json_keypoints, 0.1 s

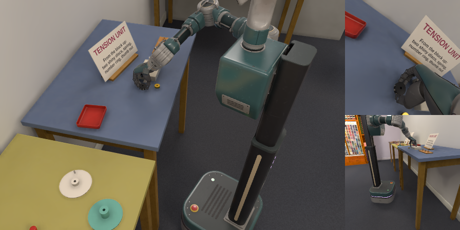R 514 18 895, -1 0 -100, 100 6 -1, 28, tips 15 24 124, 23 67 126, 6 67 125, -11 43 56, -22 41 51. Base. Camera -176 835 1798, 37 -59 -72, -84 -55 1
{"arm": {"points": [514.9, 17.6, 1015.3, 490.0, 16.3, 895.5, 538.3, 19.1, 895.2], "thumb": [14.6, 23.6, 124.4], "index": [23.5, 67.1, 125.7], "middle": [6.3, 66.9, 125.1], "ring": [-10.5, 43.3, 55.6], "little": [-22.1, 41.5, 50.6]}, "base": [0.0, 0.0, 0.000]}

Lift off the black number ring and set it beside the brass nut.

{"arm": {"points": [515.5, 18.0, 1014.9, 490.1, 16.9, 895.1, 539.5, 18.8, 894.8], "thumb": [14.6, 22.5, 124.5], "index": [23.5, 68.1, 125.7], "middle": [6.3, 67.9, 125.1], "ring": [-10.7, 43.6, 55.5], "little": [-21.6, 41.5, 51.0]}, "base": [-0.1, 0.1, 0.000]}
